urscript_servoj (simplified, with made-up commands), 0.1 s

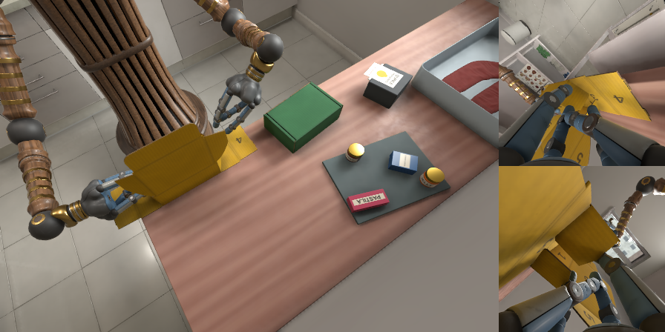R joints 46 36 -50 74 108 -87 -83, 725 -139 852, 3 99 -14, -2 14 99, 0, tips 0 29 160, 32 7 189, -1 37 190, -32 3 190. L joints 58 40 -61 99 82 -94 -57, 668 194 841, 5 -74 -68, -7 67 -74, 0, tips 0 -27 161, 32 -6 189, -1 -35 190, -32 -3 190. Torso joints 239. Base. Camera 1217 6 1575, -42 19 -89, 54 84 -8
right: servoj([0.7943, 0.6236, -0.8729, 1.2990, 1.8922, -1.5162, -1.4449])
right: rq_move(255)
right: set_thumb([0.000, 0.029, 0.160])
right: set_index([0.032, 0.007, 0.189])
right: set_middle([-0.001, 0.037, 0.190])
right: set_ring([-0.032, 0.003, 0.190])
left: servoj([1.0113, 0.6948, -1.0687, 1.7350, 1.4397, -1.6387, -1.0030])
left: rq_move(255)
left: set_thumb([0.000, -0.027, 0.161])
left: set_index([0.032, -0.006, 0.189])
left: set_middle([-0.001, -0.035, 0.190])
left: set_ring([-0.032, -0.003, 0.190])
set_torso([0.239])
set_base([0.000, 0.000, 0.0000])

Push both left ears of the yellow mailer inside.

right: servoj([0.7912, 0.6179, -0.8774, 1.2813, 1.8886, -1.5182, -1.4375])
right: set_thumb([0.000, 0.030, 0.159])
right: set_index([0.029, -0.003, 0.189])
right: set_middle([-0.001, 0.034, 0.189])
right: set_ring([-0.037, -0.025, 0.187])
left: servoj([0.8944, 0.7736, -1.0430, 1.5934, 1.4771, -1.6104, -1.0747])
left: set_thumb([0.000, -0.029, 0.159])
left: set_index([0.032, -0.005, 0.190])
left: set_middle([-0.001, -0.034, 0.190])
left: set_ring([-0.033, -0.004, 0.190])
set_torso([0.238])
set_base([0.000, 0.000, 0.0002])
